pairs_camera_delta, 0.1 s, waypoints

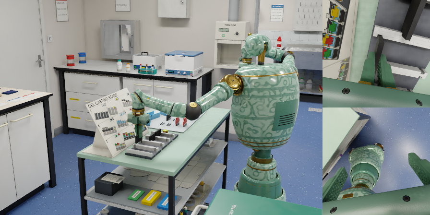R 598 -198 2508, 0 96 28, 86 -14 48, 110. L -121 149 1905, 0 96 28, 91 11 -39, 7. Base. Camera 741, 0 -96 -28

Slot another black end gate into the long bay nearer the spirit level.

R: position x=+0 y=+0 z=+1 | L: position x=-1 y=+9 z=+2 rotation rx=-0.3 ry=+0.0 rz=+0.3 grip=-7 | base forward=+0 left=+1 turn_left=+0.0
